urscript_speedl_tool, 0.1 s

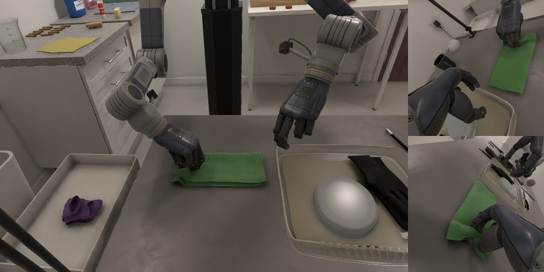R -81 489 528, 2 100 -1, 100 -2 -9, 14, tips 15 31 125, 24 60 126, 7 60 125, -10 40 66, -21 39 59. L 174 389 498, -1 100 0, 70 0 71, 46, tips 15 -16 124, 24 -77 126, 7 -77 125, -10 -40 66, -21 -39 59. Base. Camera 1267, -5 60 80, 100 8 0

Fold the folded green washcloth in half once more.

speedl(in_tool([0.000, 0.000, 0.000, 0.00, 0.00, 0.00]), a=5) # right
rq_move(255) # right
set_thumb([0.000, 0.019, -0.004]) # right
set_index([0.000, 0.019, -0.004]) # right
set_middle([-0.004, -0.011, 0.000]) # right
set_ring([0.000, 0.000, 0.000]) # right
set_little([0.000, 0.000, 0.000]) # right
speedl(in_tool([0.000, 0.000, 0.000, 0.00, 0.00, 0.00]), a=5) # left
rq_move(133) # left
set_thumb([0.000, 0.000, 0.000]) # left
set_index([0.000, 0.000, 0.000]) # left
set_middle([0.000, 0.000, 0.000]) # left
set_ring([0.000, 0.000, 0.000]) # left
set_little([0.000, 0.000, 0.000]) # left
set_base([0.000, 0.000, 0.00])
